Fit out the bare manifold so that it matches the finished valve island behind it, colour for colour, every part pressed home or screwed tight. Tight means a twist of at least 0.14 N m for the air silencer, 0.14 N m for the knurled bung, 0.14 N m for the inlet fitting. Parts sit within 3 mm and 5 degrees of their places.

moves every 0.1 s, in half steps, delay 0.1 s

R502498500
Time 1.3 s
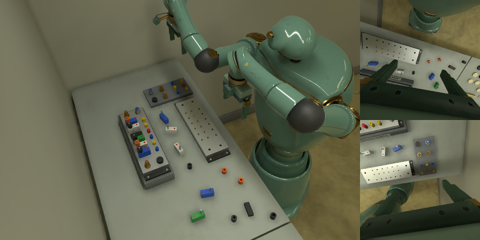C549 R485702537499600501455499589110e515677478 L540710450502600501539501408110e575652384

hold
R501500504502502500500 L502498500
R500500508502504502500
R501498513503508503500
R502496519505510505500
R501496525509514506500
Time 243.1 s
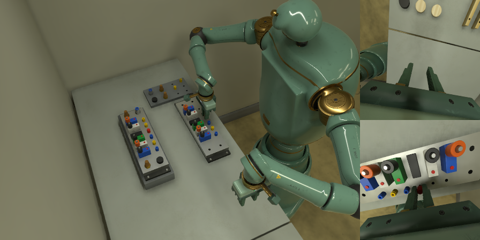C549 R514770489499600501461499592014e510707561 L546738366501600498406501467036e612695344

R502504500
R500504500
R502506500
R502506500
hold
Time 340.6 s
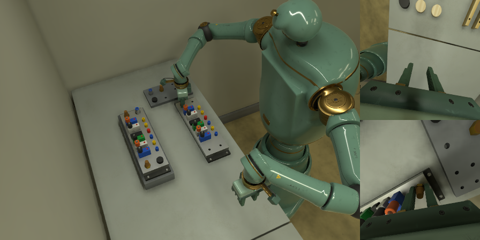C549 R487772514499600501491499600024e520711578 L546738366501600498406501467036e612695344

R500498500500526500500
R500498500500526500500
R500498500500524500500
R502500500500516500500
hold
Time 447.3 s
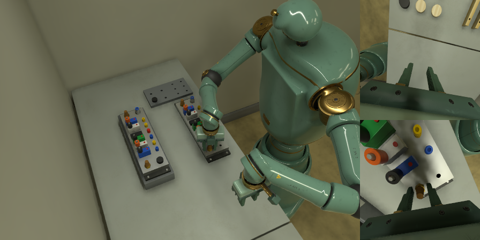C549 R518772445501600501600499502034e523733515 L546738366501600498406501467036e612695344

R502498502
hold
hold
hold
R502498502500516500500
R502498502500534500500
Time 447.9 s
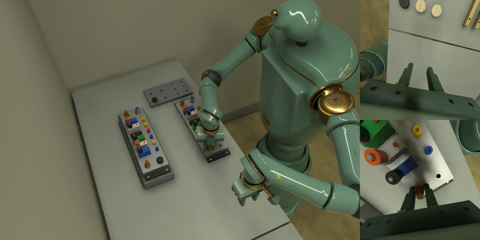C549 R518772445501600501600499498024e522733515 L546738366501600498406501467036e612695344

R502496502500552498500
R502496502500568500500
R502496502500582500500e492492504
R502496502500590500500
R500496502500594500500
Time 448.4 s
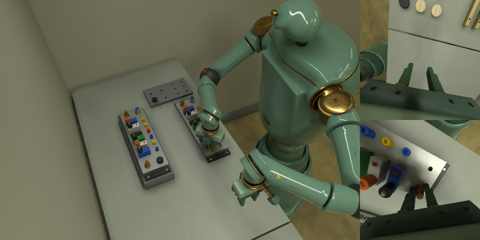C549 R518772445501600500580499440024e520730515 L546738366501600498406501467036e612695344

R500496502500596500500
R500496502500596500500e492488504
R500496502500596500500
R500496502500594500500
R500496502500596500500
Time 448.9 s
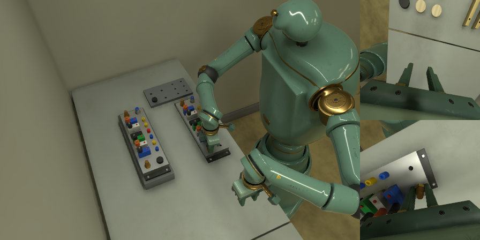C549 R518772444501600499507499400024e518727516 L546738366501600498406501467036e612695344

R500498502500594500500
R500498500500596500500e494488502
R500498502500596500500
R500498502500594500500
R500498502500594500500
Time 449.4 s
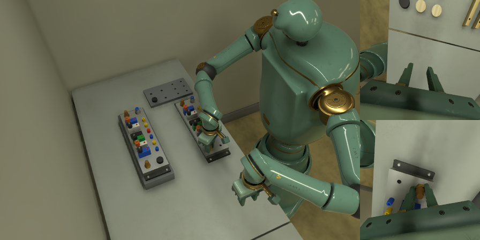C549 R518772443500600499430499429024e516723516 L546738366501600498406501467036e612695344

R502498502500594502500
R502498502500594502500e494490502
R502498502500594500500
R502498502500592500500
R502498502500592500500
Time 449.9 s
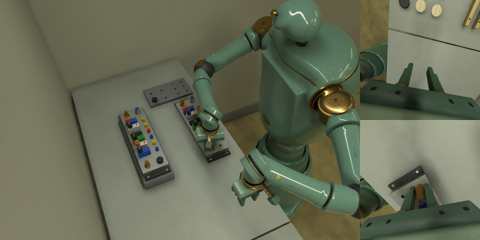C549 R517772444499600500400499506024e514719517 L546738366501600498406501467036e612695344

R502498502500586500500
R502498502500578500500
R502498502500562500500e498494502
R502498502500546500500
R502498502500532500500
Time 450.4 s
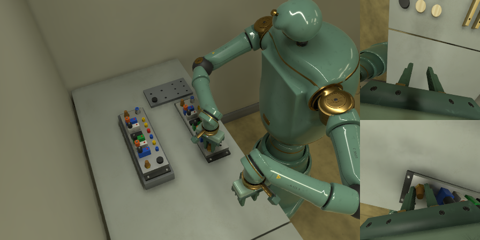C549 R516772444499600500421499561024e513717517 L546738366501600498406501467036e612695344

R500498502500526500500
R500498502500524500500
R500498502500524500500
R500496502500524500500
R500496502500524500500
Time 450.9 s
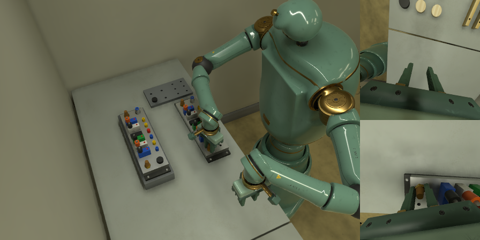C549 R516772444499600501437499578024e512715517 L546738366501600498406501467036e612695344

R500498502500524500500
R500498502500524500500
R500498502500516500500
hold
R500498502
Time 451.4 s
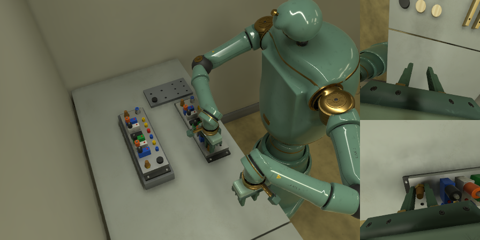C549 R516772444499600501451499587024e512714517 L546738366501600498406501467036e612695344

hold
R500498502500504502500
R500498502500512502500
R500498502500518500500
R500496502500514500500
hold
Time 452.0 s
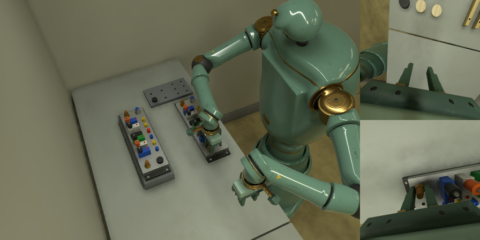C549 R516772444499600501459499591024e512714517 L546738366501600498406501467036e612695344

hold
R500498502500512500500
R500498502500520500500
R500498502500516500500
hold
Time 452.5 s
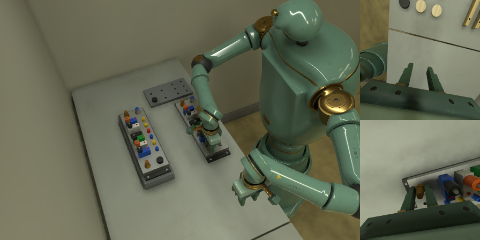C549 R517772445499600501467499594024e511713517 L546738366501600498406501467036e612695344

hold
R500496502500514500500
R500496502500528500500
R500496500500534500500
R500496500500534500500e500500498
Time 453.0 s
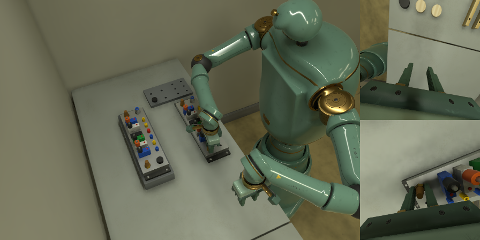C549 R517772445499600501482499598024e511712517 L546738366501600498406501467036e612695344

R500498502500534500500
R500498502500532500500
R500498502500520502500
hold
hold
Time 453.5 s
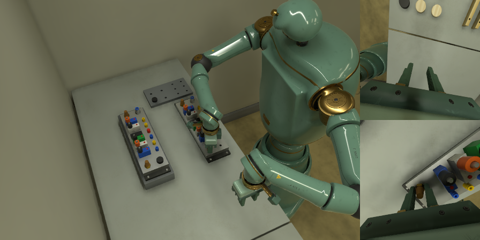C549 R517772445499600501501499600024e511712517 L546738366501600498406501467036e612695344

R500498502500502500516
hold
hold
hold
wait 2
R500492500
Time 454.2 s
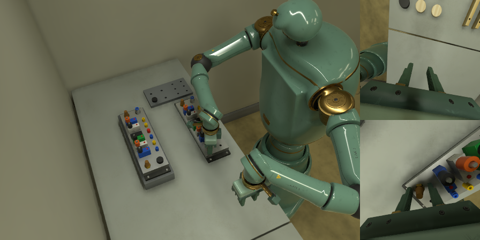C549 R517772445499600501502499600040e511712517 L546738366501600498406501467036e612695344

R500482500
R502470500
R504458500
R502444500
R500434500500498500500
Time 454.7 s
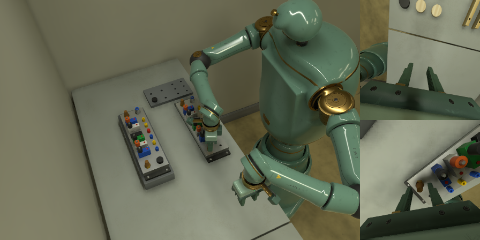C549 R517765445499600501502499600040e510708517 L546738366501600498406501467036e612695344

R496440504500484500500
R492456512502470498500
R485472521502462498500
R479482527500460500500e495506526
R477488531500460500500e495512530
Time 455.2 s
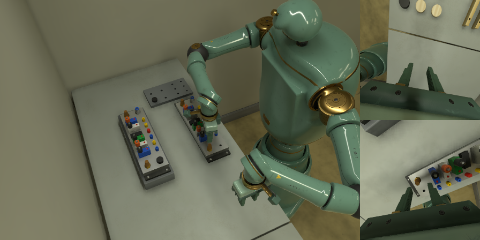C549 R514753448499600501477499597040e507701520 L546738366501600498406501467036e612695344

R475492531500460500500e495512530
R475496531500462500500e497510530
R473498533500462500500e499512532
R473500535500462500500e499514532
R476502537502462500500e501518532
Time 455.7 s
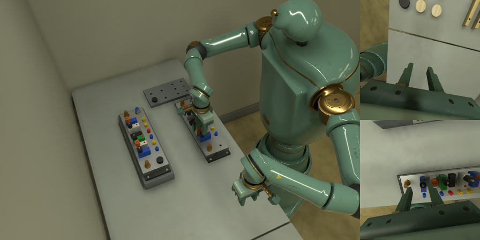C549 R506752456499600500444500583040e506704529 L547738366501600498406501467036e612695344

R475502535502462502500e501514530
R475502533500462502500
R475502533500462500500
R473502533500460500500
R475504533502460500500
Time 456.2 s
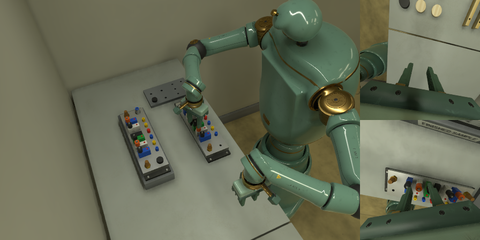C549 R499752465499600500419499558040e507708537 L546738366501600498406501467036e612695344

R475504533502462500500
R475502535500462500500
R473502535500462500500
R473500533500462502500e507518522
R475502533500462502500
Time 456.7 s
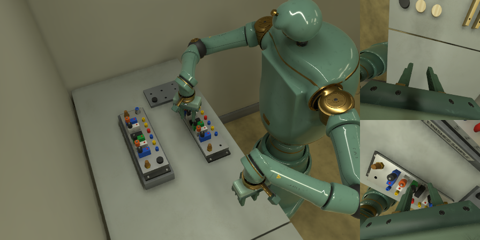C549 R493753473499600500405499530040e508710543 L546738366501600498406501467036e612695344

R477502533500462500500
R475502533500462500500
R475500533502462500500
R475500533502460500500
R475502531500460500500
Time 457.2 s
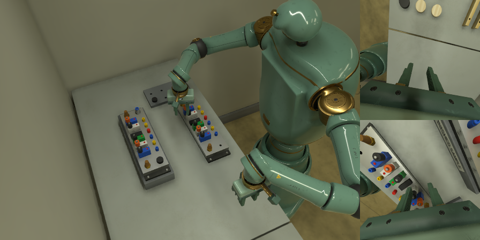C549 R486754482499600499400499491040e510714549 L546738366501600498406501467036e612695344

R475502531500462502500e509518514
R475502531500462502500e509518512
R477502533500462500500e509514512
R475502533500462500500
R475500533500462500500
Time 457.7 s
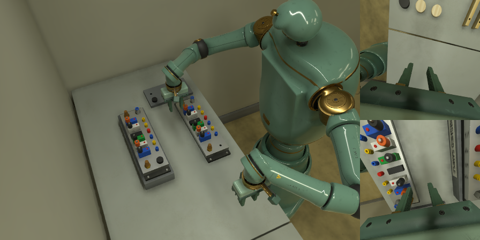C549 R480754490500600499410499457040e512718553 L546738366501600498406501467036e612695344

R475500533500462502500
R477502533500462502500
R477502533500460500500
R475502533502460500500
R473502533502462500500e502500512
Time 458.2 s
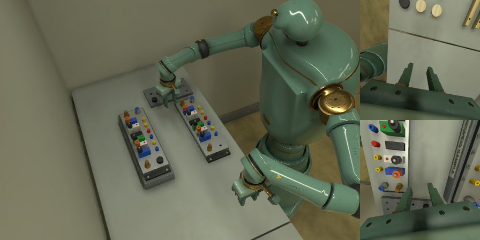C549 R473755498500600498430499428040e514720555 L546738366501600498406501467036e612695344

R473504533500462502500e504500512
R473502533500462502500e506506508
R477502533500460500500
R477502533500460500500
R475502533500462502500
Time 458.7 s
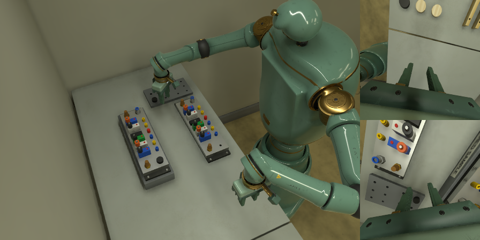C549 R466756507500600498460499408040e515721557 L546738366501600498406501467036e612695344

R473502533500462502500e500494508
R473500533500462500500
R473500533500460500500
R475504531500460502500
R475504531500462502500
